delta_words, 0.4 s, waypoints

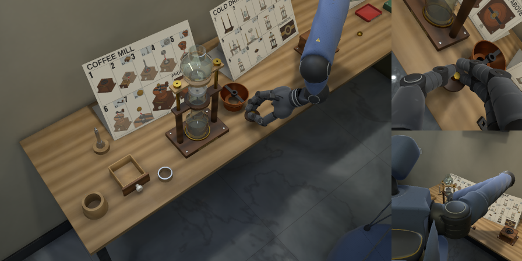R 204 1192 964, -67 69 26, 4 -32 95, 3, tips 0 -14 177, 15 8 177, -15 16 179. Base. Camera 2059, 0 81 59, 100 0 0

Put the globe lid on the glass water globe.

R left 19 up 115 near 37 ccw 2 close 3t500506498i500500500m500493498
